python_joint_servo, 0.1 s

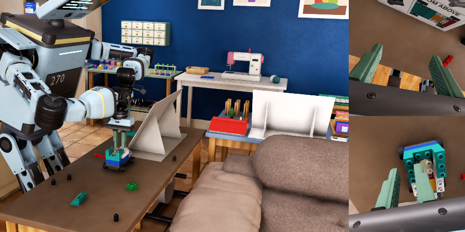R joints 80 28 -78 106 64 -94 -17, 426 -98 120, 1 0 -100, -100 -1 -1, 22. L joints 100 45 -101 132 74 -82 -82, 326 163 159, 0 0 -100, 16 -99 0, 70. Torso joints 465. Base. Camera 1056 -1364 655, -29 92 -28, 95 31 4
right.servo_j([1.392, 0.497, -1.368, 1.846, 1.123, -1.640, -0.290])
right.gripper.move(0.022)
left.servo_j([1.741, 0.783, -1.755, 2.312, 1.288, -1.429, -1.426])
left.gripper.move(0.070)
torso.move(0.465)
base.move(0.000, 0.000, 0.000)

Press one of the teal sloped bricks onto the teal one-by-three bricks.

right.servo_j([1.408, 0.589, -1.335, 1.836, 1.161, -1.628, -0.390])
left.servo_j([1.708, 0.842, -1.758, 2.333, 1.250, -1.421, -1.300])
